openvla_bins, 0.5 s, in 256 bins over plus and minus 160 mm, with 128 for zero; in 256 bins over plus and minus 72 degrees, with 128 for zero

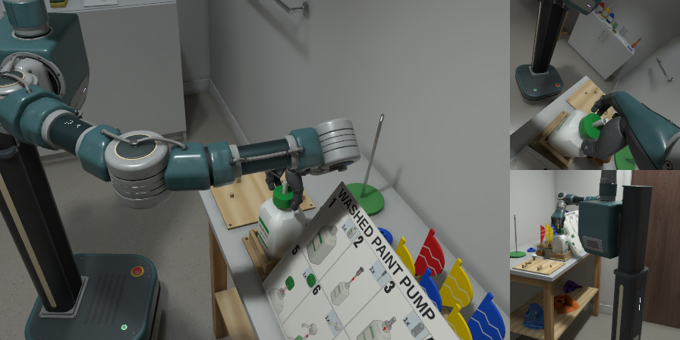R 62 50 939, -4 76 65, -51 -57 64, 57, tips 15 11 124, 24 83 125, 6 83 126, -10 40 66, -21 39 59. Base. Camera 816, 4 -77 -64

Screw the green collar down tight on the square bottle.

128 128 128 128 127 128 152 128 128 128 128 128 128 128 128 128 128 128 128 128 128 128 128 128 128
